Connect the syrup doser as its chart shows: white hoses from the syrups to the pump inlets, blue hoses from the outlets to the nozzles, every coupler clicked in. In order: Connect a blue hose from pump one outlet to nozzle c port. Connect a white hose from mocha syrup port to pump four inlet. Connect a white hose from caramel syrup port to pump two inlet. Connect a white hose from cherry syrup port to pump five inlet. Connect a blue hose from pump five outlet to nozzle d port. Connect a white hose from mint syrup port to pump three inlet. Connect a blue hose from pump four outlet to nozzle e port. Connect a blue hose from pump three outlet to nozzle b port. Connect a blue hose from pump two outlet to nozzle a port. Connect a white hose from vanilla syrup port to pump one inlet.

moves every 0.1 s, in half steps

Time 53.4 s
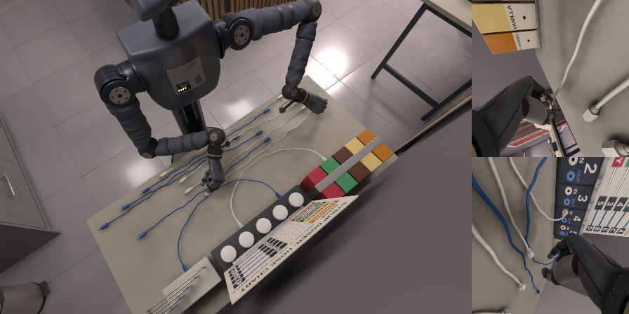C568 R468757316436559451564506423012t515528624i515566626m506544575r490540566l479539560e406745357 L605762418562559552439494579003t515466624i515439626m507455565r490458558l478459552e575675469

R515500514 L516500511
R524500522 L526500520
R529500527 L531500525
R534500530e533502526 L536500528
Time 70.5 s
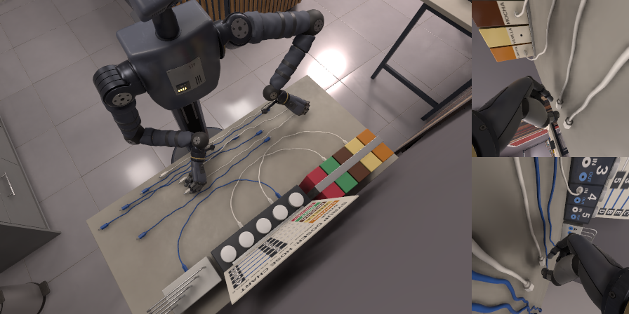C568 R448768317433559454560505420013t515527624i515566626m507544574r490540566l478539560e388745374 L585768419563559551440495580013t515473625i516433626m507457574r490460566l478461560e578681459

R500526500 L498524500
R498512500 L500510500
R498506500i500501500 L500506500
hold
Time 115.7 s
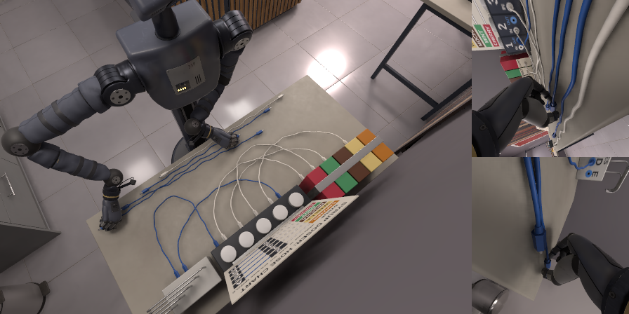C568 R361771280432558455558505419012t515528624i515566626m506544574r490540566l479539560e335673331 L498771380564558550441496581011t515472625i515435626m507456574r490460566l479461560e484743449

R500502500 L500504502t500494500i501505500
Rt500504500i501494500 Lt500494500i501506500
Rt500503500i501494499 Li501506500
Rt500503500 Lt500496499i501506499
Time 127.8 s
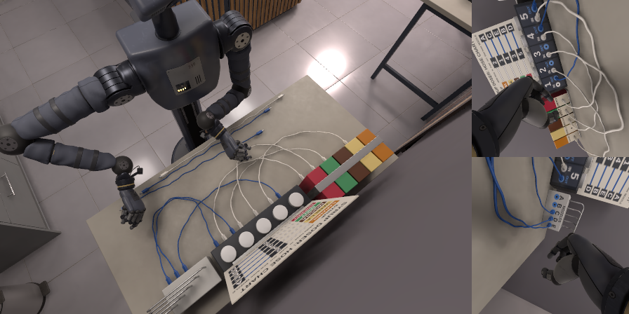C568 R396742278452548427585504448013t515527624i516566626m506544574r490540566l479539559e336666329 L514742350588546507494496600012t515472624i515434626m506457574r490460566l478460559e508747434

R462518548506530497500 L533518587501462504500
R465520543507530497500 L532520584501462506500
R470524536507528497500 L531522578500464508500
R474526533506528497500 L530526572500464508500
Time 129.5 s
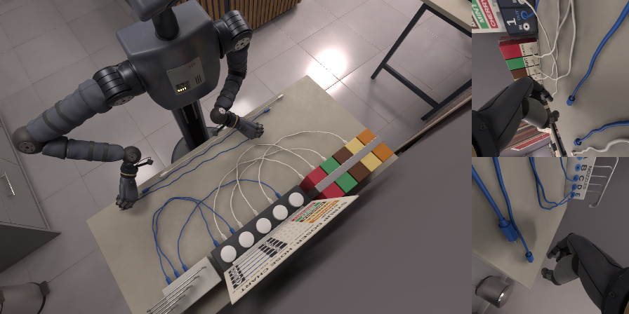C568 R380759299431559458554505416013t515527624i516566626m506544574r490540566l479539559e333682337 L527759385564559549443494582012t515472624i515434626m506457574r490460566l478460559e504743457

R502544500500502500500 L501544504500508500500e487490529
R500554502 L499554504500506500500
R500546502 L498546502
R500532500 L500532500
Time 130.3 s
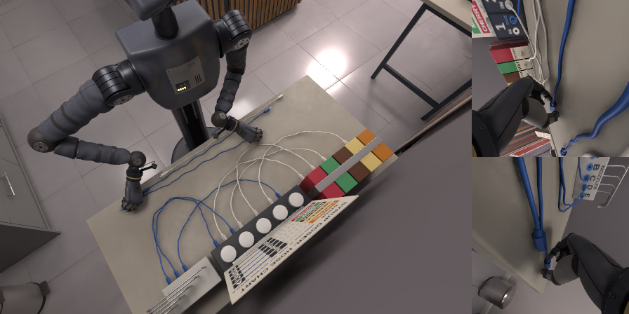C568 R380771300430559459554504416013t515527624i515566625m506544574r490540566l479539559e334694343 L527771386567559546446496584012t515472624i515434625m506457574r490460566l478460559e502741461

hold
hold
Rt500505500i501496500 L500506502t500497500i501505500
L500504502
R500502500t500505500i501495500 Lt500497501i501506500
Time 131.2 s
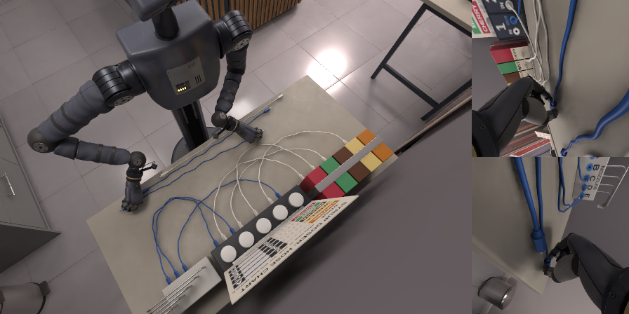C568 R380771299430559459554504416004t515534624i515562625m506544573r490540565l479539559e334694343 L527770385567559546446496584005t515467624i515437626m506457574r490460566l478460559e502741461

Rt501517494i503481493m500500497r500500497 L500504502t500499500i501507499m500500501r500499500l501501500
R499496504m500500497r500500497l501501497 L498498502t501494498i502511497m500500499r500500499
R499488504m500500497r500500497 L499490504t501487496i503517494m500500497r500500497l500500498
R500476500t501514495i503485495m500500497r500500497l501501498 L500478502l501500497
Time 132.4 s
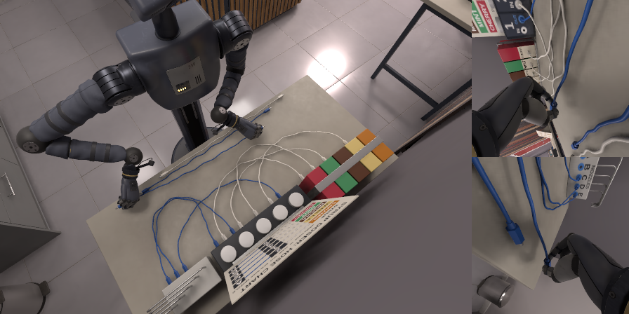C568 R380762300430559459554505416004t516534624i516561625m506545563r490542557l478541551e333686339 L527762386566559546446494584004t516468624i516441626m506456567r490459559l479460554e501741461

Rr499501499 Lt500494499
hold
Lt500496499
hold
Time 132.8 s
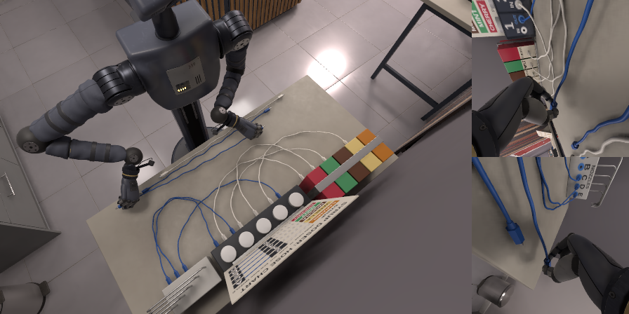C568 R380762300430559459554505416004t516534624i516561625m506545563r490543556l478541551e333686339 L527762386566559546446494584004t516467624i515440626m506456567r490459560l478460555e501741461

Lr500500501
Lm500500501
Lt500497499i501504499
Lm500500502r500500501l501500501
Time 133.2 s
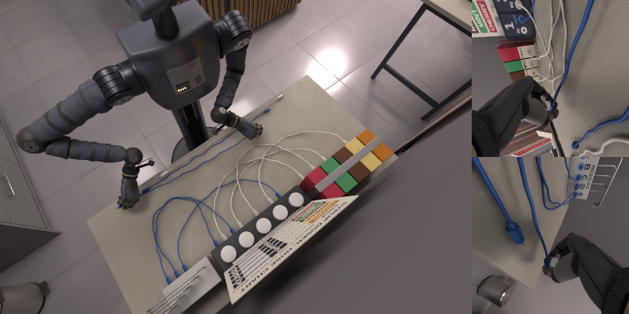C568 R380762300430559459554505416004t516534624i516561625m507545563r490543556l478541551e333686339 L527762386566559546446494584005t516468625i516440626m506456568r490459561l478460555e501741461

Lt499498499i500503499m500500502r500500502
Lt499497499m500500502l501500502
R506494491 L505494493t500495499i501504499
R518486476 L513484481t500494498i501505498l500501500
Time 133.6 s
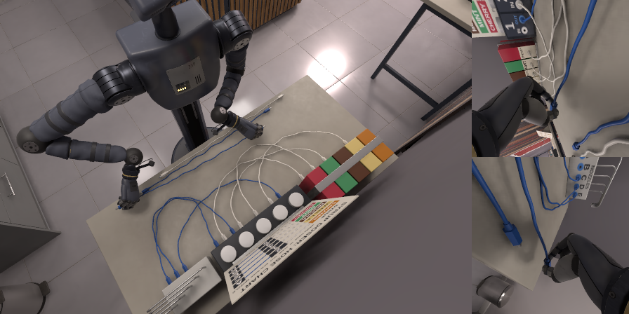C568 R381761298430559459554505416004t516534624i516561625m507545563r490543556l478541551e333686339 L528761385566559546446494584004t516468624i516440626m506456570r490459563l479460557e501742460

R528480464500494500500 L520480468502506498500m500500499r500500499l500500499
R534478455500486500500 L525480459503514495500t500494499m500500498e529510470
R543474445500476498500 L531476449502522491500t500492498i500506498r500500498l500499498
R553470437500468498500 L535472438504530491500t500490498i501507498m500500497r500499497l500499498
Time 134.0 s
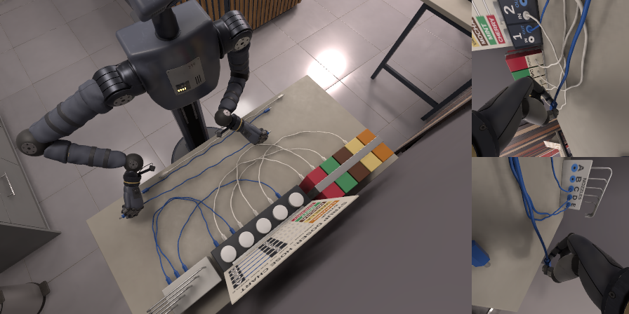C568 R389756287436559450564505423004t516534624i516561625m507545563r490543556l478541551e334685336 L534756374574555539457495590004t516467624i516441626m506456569r490459561l478460555e507744454

R558466430500464498500t499509497i501492498 L535470428504534489500t500489497i501509498m500500497l501499498
R562466427500462498500t500511496i502490497 L532468423502534489500t501489497i502510497m500500497r500499497l501499498
R564466429500462498500t500513496i502488496 L526466422502534489500t500489496i502512496m500500497l500499498
R563464433502462498500t500514495i502486495 L522466421500534492500t500490497i502511496r500499498l500500498e551498458
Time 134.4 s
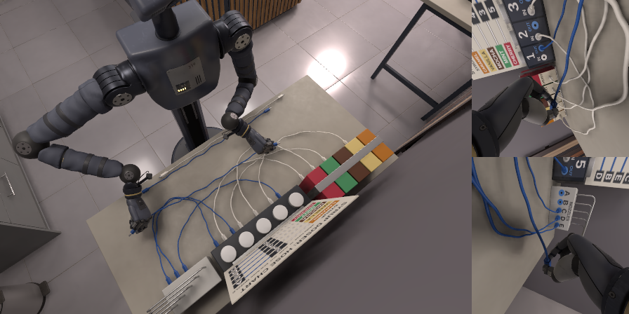C568 R403748271452559435582505444003t516535624i516561625m506545563r490543556l478541551e336682333 L540748357586548520480495598003t516466624i516441626m506456565r490458557l478458552e516744445

R558466442502462498500t500515495i502484495 L512468422499534492500t500491497i501510497m500499498r500499498
R554466453500462498500t501517494i503483494 L504470426499536494500t500490497l500500499
R544470473499462496500 L493472430499536496500t500489497
R531474492499462496500 L482474436498534498500
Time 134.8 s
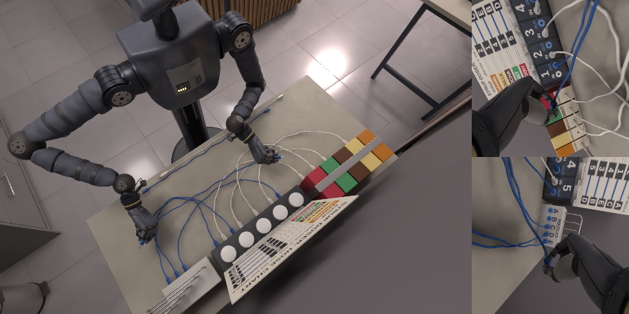C568 R414741263473560425595503468003t516535624i516560625m506545563r490543556l478541551e336677330 L540742340590544497506495600003t516466624i516441626m506455563r490457556l478458551e525743436

R521476506502462498500 L471476442498534498500t500491497
R517480513502462498500 L463480446498534500500i502509497
R514484522500462498500 L456484449499534504500t499493498i501508498
R511488528500462498500t500515495i502485495m500500499 L448486453499534506500
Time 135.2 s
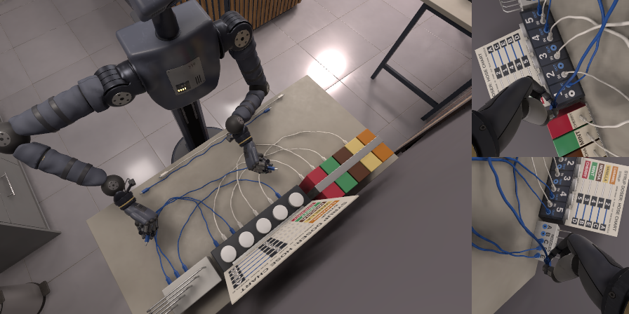C568 R419737266496560420600502496003t516535624i516560625m507545563r490543556l478541551e336662329 L532738328586545475530496595004t516467624i516441626m506455563r490457556l478458551e529742430

R510490533502462498500t500514495i502487495 L439490458499534506500t500491497i501509497e518492476
R508494533502464498500t500512496i502488496 L433494466500534508500t500493498i501507498e514492477
R512502522502470500500t500514495i502486495 L438498475501530508500m500500501r500500501l501500501
R519504503500476500500t500512496i502488496 L450500485501522508500i501506498
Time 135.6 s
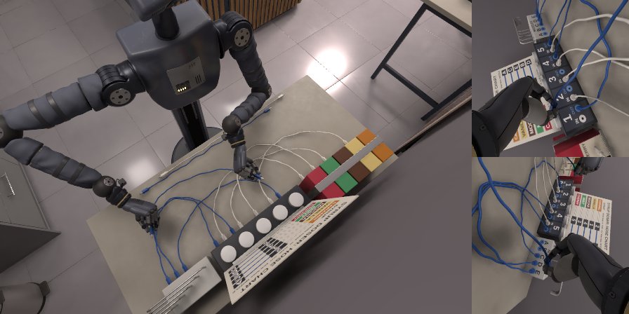C568 R422737272515561422598502521003t516535624i516560625m507545562r490543556l478541551e335655330 L518737320575549456551498586004t516467624i516441626m506455564r490457557l478458552e531741425

R524506489500482500500t499507498i501493498 L459504489503516506500t500492498i501507498
R527504483502484500500 L464504491503516506500t501494499i501505499m500501501r500501501l500501501
R529504482502484500500 L465504488501516506500t501495499m500501502r500501502l500501502
R534506477500482498500t500508498 L471506477503516506500t500495499m500501503
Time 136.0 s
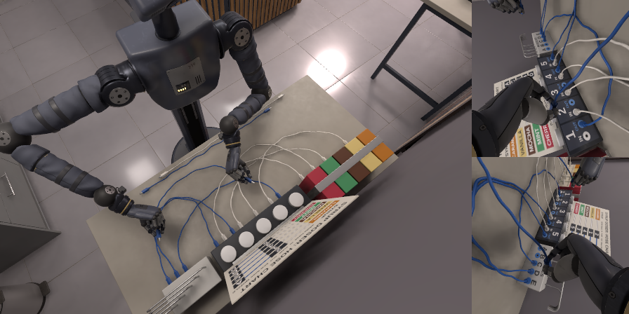C568 R428738268525561425594502533004t516534624i516561625m507545562r490543556l478541551e335664329 L509738317568553449561499579003t516467624i516440626m506456565r490458558l478459553e531741423

R540512474500480498500e515564483 L477510464503518506500t500496498r500500502
R545512469500480498500 L481512455503518507500l501500501
R552516462500478498500 L483518444505520507500t499497499i500504498m500500501
R559532454502474500500m500500501 L488528425506524509500t500495499i501505498m500500501r500501501
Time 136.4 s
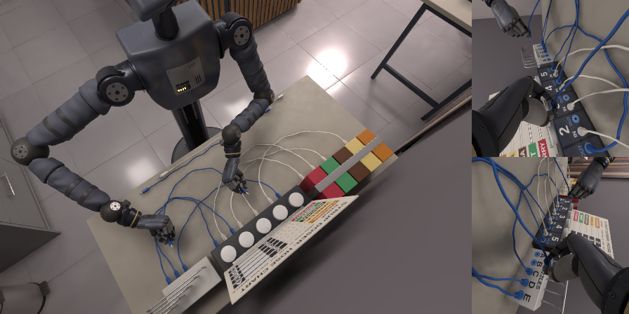C568 R439742261538561430588500548004t516534624i516561625m507545562r490543556l478541551e340678325 L505741306557557442572499570004t516468624i516441626m506456568r490458560l479459554e533739415

R561540448500472498500 L495540418506526509500t500492498i501506498
R554548451500476498500t500509497i501492498 L502548424506522509500t501487496i502510497m500500499r499500499l500500499
R540548464500486500500t500508497i501493498 L508546444503514506500t501483494i502515495m500500497r499499498l500500498
R526538477500494500500 L508538466t501483494i502517494r500499497
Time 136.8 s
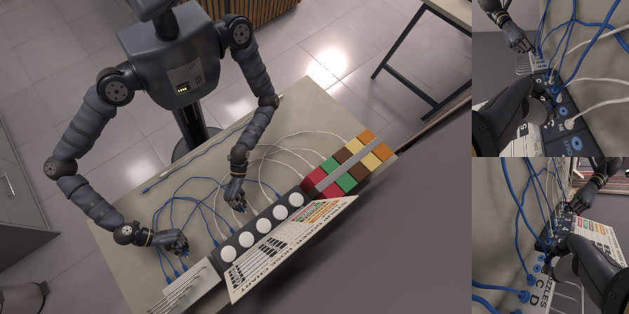C568 R450752251548560437580500560004t516535624i515561625m507545563r490543556l478541551e353696318 L505751291547562437580500560002t516466624i516441626m507456566r490458559l479459553e537734405

R512526490 L505526485500502502500m500500497l500499498
R504510497 L501512496t501487496i502513495m500499498r500499498
L500504500500502500500t500493498i501508498m500499498r500499498l500499499
Lt500494499i501506499
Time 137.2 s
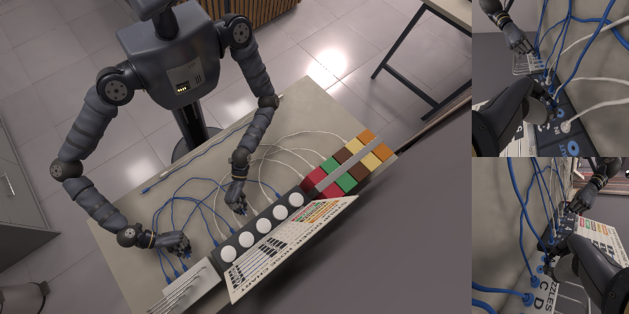C568 R451754250549560437580499561004t516535624i515561625m507545563r490543556l478541551e357700317 L505754290546562437581500559003t516466624i516441626m507455563r490457556l478458551e537733404

Lt500493498m500500501r500500501
Lt500494498i501506498l501501501
Lt500496499i501505498m500501503r500501502l501501502
Lr500501502
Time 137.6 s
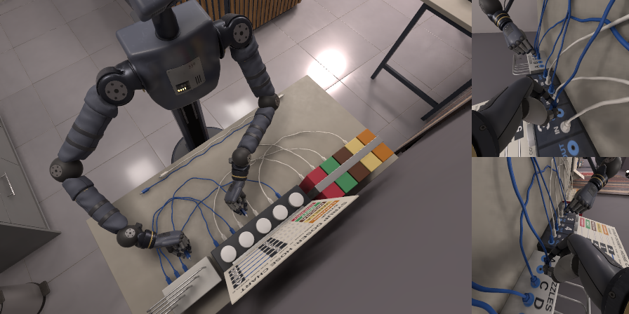C568 R451754251549560437580499561004t516535624i515561625m507545563r490543556l478541551e356700317 L505754290546562436581500559004t516467624i516441626m507456565r490458558l479459553e537733404

Lt500495499m500500502l500501502
Lt500493498
hold
hold
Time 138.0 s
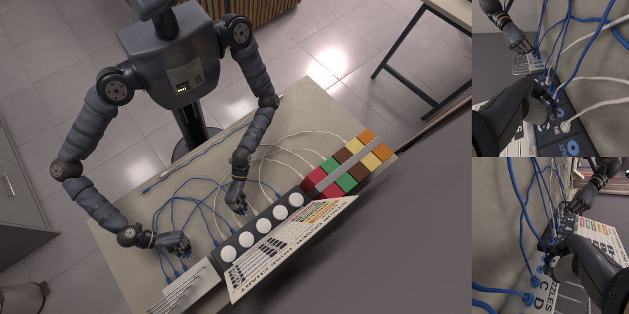C568 R451754251548560437580499561004t516535624i515561625m507545563r490543556l478541551e356700317 L505754290546562436581500559003t516466624i516440626m507456567r490458559l478460554e537733404

Li500506498l500499499
Lm500500499
Lt501493498i501507498r500500499
hold
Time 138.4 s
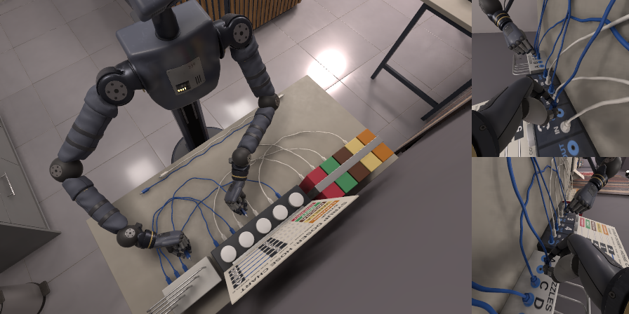C568 R451754251548560437580499561004t516535624i515561625m507545563r490543556l478541551e356700317 L505754290546562437581500559003t516466624i516440626m507456566r490458559l478459553e537733404

Lt501492498m500500499r500499499l501500499
Lt500492498
Lm500500499r500499499
hold
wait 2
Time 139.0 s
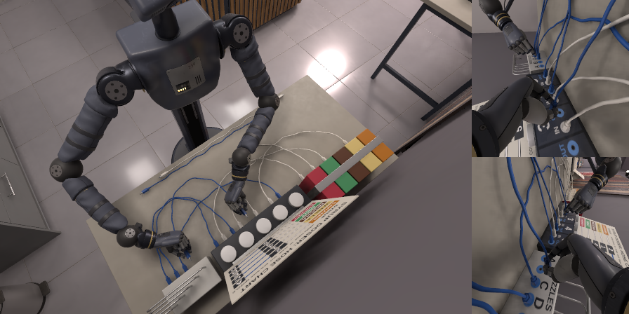C568 R451754251548560437580499561004t516535624i515561625m507545563r490543556l478541551e356700317 L505754290546562437581500559003t516466624i516440626m507456565r490457558l479459552e537733404

R503512495502498502500 L504510497507502505500t500494498
R506526491503498504500 L509522492514506508500r499501500
R512530486503498506500 L516524487512506508500m500500501l500500501
R513524481 L515520485509504506500t500493498
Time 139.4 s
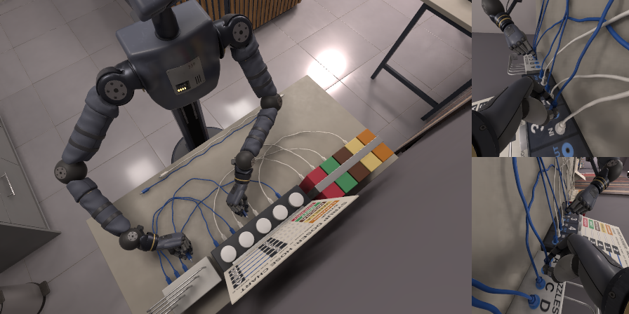C568 R452758249548563439579500562004t516535624i515561625m507545563r490543556l478541551e360702316 L506758288541568440583500556003t516466624i516440626m507456565r490458558l479459553e540731401

R511512484 L512510488
R508502490 L508502490
R506498491t501508498 L508500490m500500499
R508498488 L508500488
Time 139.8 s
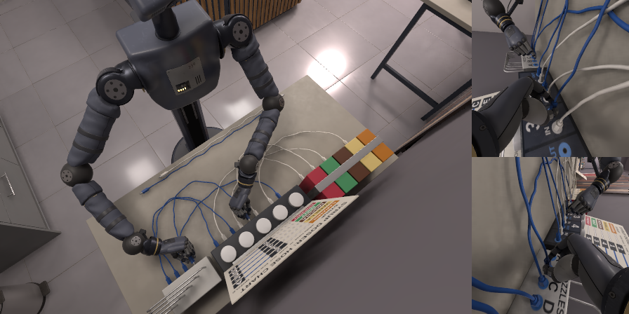C568 R454760246548563439579500562004t516535624i515561625m507545563r490543556l478541551e364704314 L509759286540570441583499556003t516466624i516440626m507456566r490458558l478459553e541729399

R507500493 L506500491
R503500495
Rt500509497i502490497 Lt500492497r500499500l500500499
Rt500511497i502488497 Lt500490497i501509498m500500499r500499499
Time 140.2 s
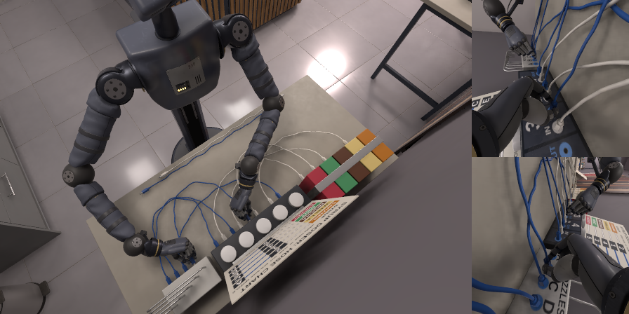C568 R455760245548563439579500562003t517535624i516561625m507545563r490543556l478541551e365704314 L509759285540570441583499555003t516466624i516440626m507455565r490458558l478459553e541728398

Rt500513496i502487496 Lt500493498i501507498
Rt500515495i502485495 Li501508498
R503500493t501524490i504476489 L506500497t500487496i502514496
R506500487t503534483i507467482 L511502492t501478491i504522491m500500501
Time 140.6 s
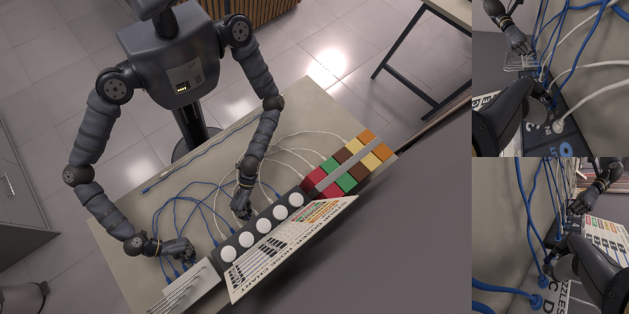C568 R455760245548563439579500562002t517536624i517560625m507545563r490543556l478541551e365704314 L509759285540570441583500555002t516466624i516441626m507455564r490457557l478459552e541728398

R509500482i506466482 L516504487t503470487i506529486m499500500
R510502480t503534482 L519506484t503468484i507532483r500500499
R510500478 L521504484500500500500t503465482i507535481m500500499l500499499
R511500473 L521504482r500499499
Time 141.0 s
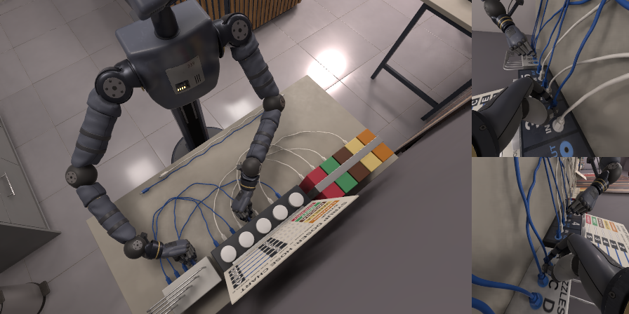C568 R456760243548563439578500562001t518537623i516560625m507545563r490543556l478541551e368705312 L510759283539570440584500555001t517464623i516441626m506455564r490458557l478459552e542727396

R512502475 L521504482m500499499
L519504484
R507502480
hold
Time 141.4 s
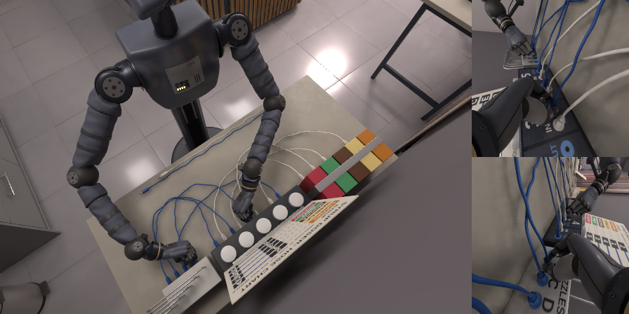C568 R457760242548563440578500563000t518537623i516560625m507545563r490543556l478541551e369705312 L511759282539570440584500555001t518464623i516441626m506455563r490457556l478458551e542726396

hold
R502500491500502500500t500517493i503481493 L509502494t500482493i503520492
R500500498t499500500i500499500 L502500500t500501500i500501500
R500500500t500499500i500501500 L502500500500500500500t500501500i500499500
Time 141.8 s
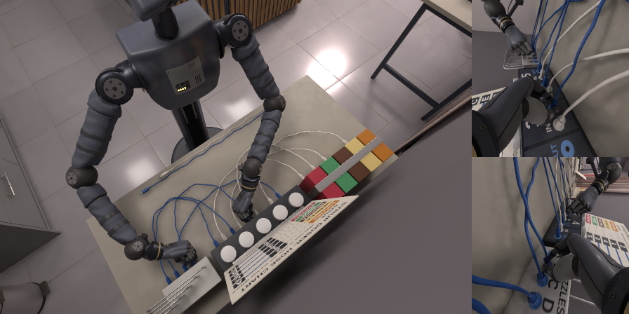C568 R457760243548564440578500562003t518535624i516561625m507545563r490543556l478541551e368704312 L511759283539570441584500555003t518465624i517439626m506455563r490457556l478458551e542727396

Rt500498500i500503500 L502500502t500502500i499498500
R500496502t500498500i500503500 L501498504t500503500i500497499
R497490507t499494500i500505500m500500502r500499502l500499502 L498492509t499507500i499495499m500500502r500501502l500500501
R486474515t497493500i499503500m500499506r500499504l500499504 L491474518t498506501i499495499m500502506r500502505l501502505
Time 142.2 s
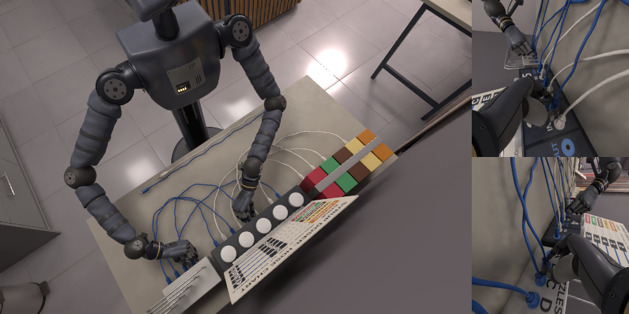C568 R456758243548563439578500562010t518530624i516566625m507545565r490542557l478541552e367704312 L511758284539570441584500555011t517470624i516434626m506455564r490458557l478458552e543727397

R480460524498504498500t497495501m500499504l500499503 L489458530i499497500m500501504r500501504l501501503
R474454535491514496500m500498505r500499506l501499505 L493452548500496498500t498501501i499500500m500502505r500503504l501502505
R472456544484522491500t499500500m500499504 L499454561498492498500m500501504r500502504
R469462551480526490500m500499504r500499505l501499504 L503460573497488496500t499500500i500502500m500501504l501501504
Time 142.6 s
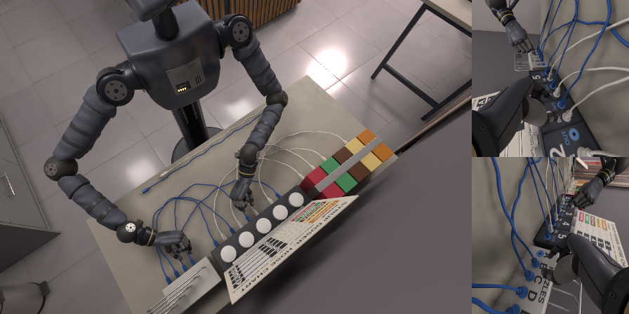C568 R450749251542556429585501552013t515527624i515566625m507543571r490541564l479539558e354696318 L510748295542569441581500558012t515472625i515432626m506457571r490461563l478461558e545728403

R469470553478528490500r500500502 L506468578497486494500r500500502
R469476553478530490500m500500502r500500501 L509476582497484493500m500500502r500500502
R467480553478530492500 L512480587495482493500m500499502r500499501
R463482554480530493500 L513484591495480493500r500499501
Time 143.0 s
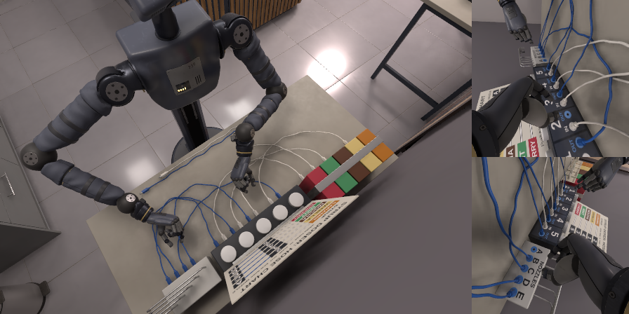C568 R442743262528541413595503532012t515527624i515566625m507542573r490540566l479539559e343684323 L513742313552565444574499568012t515472624i515433626m506457573r490460565l479461559e546732417

R462486556481532495500m499501501 L514488597494476491500
R460492558481532497500 L517492601496474489500
R458494559484534499500 L521494600496472489500
R458496559486534501500 L533498587496468489500
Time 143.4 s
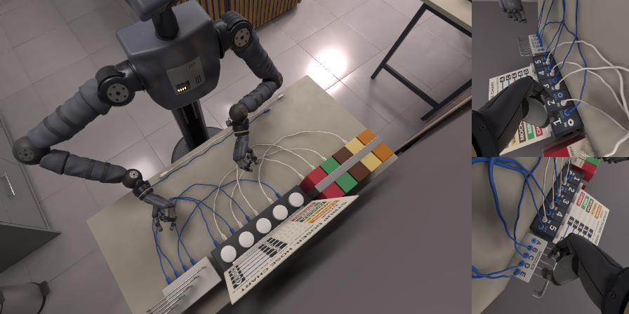C568 R433741274506530405600503507013t515527624i515567625m506543574r490540566l479539559e339680326 L518740335566559453559497581012t515472624i515434626m506457574r490460566l479461560e544735435

R458500561490536502500 L547500575495466487500
R458502559492536501500 L560504560497466486500
R460504556494536501500 L568506548498464488500
R463506554498534500500 L566508547498462490500
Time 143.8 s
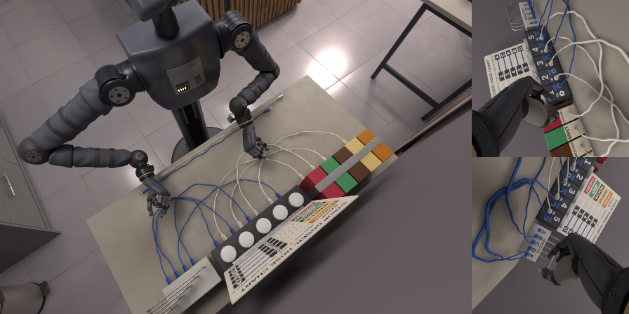C568 R423741287481525405598504482013t515527624i515567625m506543574r490540566l479539559e339685328 L532740348581552471536496593012t515472624i515434626m506457574r490460566l479461560e541735448

R468508547502534502500 L558510550500462492500
R476508533506534499500 L551512556500464492500
R486510521508532499500 L546514559501464494500
R492512514509532496500 L542516561502462498500
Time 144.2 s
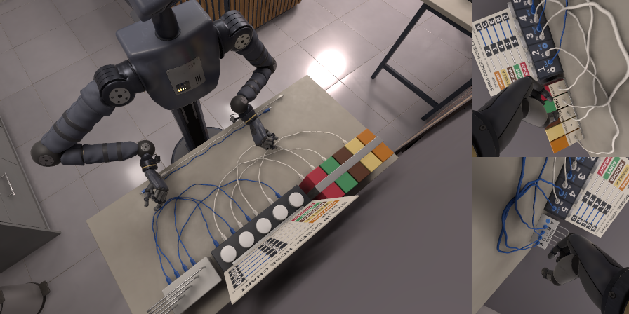C568 R417743294460530414591505459013t515527624i515567625m506543574r490540566l479539559e341694330 L543743361587548494510495599012t515472624i515434626m506457574r490460566l479461560e538734456

R494512509511532496500 L536516562502462500500
R494514509511530494500e526540497 L530516564502462500500
R492514512513528493500 L524518565500462502500
R484516521513528492500 L514520575501462504500
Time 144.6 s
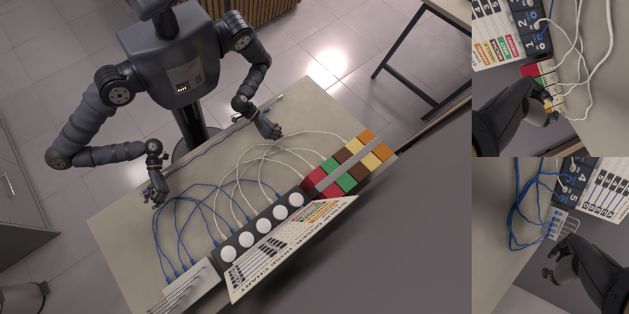C568 R414747297443540428580506440013t515527624i515567625m506543574r490540566l479539559e346702330 L549746376585550519482494598012t515472624i515434626m506457574r490460566l479461560e533734463

R477516529512528490500 L502520585499464506500
R472518536512528490500 L493518591497464507500e470488548
R470518538512526488500 L487520592497464507500e470484548
R469520540512526488500 L480524591497464507500e446482557
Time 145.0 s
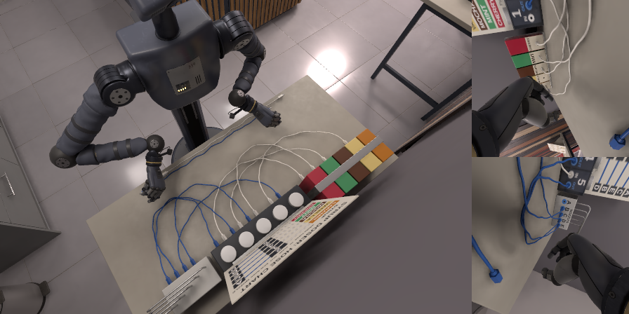C568 R408751306435551444567505426013t515527624i515567625m506543574r490540566l479539559e347706333 L547751396574555539457494590012t515472624i515434626m506457574r490460566l479461560e526731474

R465522541512524488500 L474524590495466507500e426478563
R465524543508518490500 L467524584495472507500
R467522541505512493500 L467522571496482503500
R476518533503506495500 L473518552500490500500
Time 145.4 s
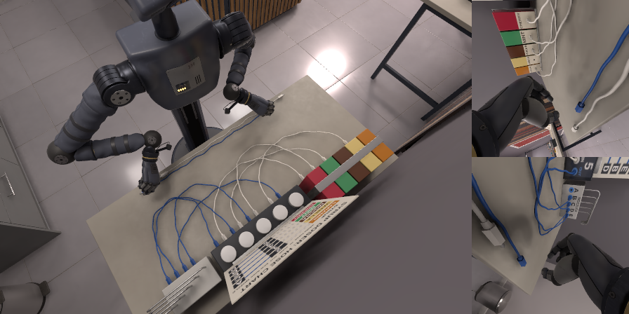C568 R401756315432559455558505419013t515527624i515567625m506543574r490540566l479539559e344706337 L540756414564559549442496581012t515472624i515434626m506457574r490460566l479461560e515725487

R484514523 L482514534
R492508512 L491508516
L497504505
R500500500
hold
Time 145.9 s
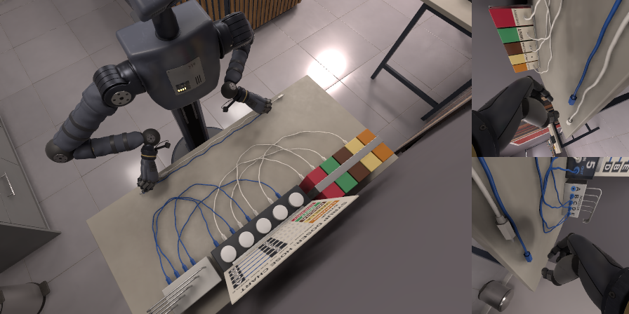C568 R399758317433559456558505419013t515527624i515567625m506543574r490540566l479539559e343705338 L538758417564558550441495581012t515472624i515434626m506457574r490460566l479461560e513722490

R502500498 L502500498
R510500488 L513500481
R520502476 L526502465
R522508474 L529508460
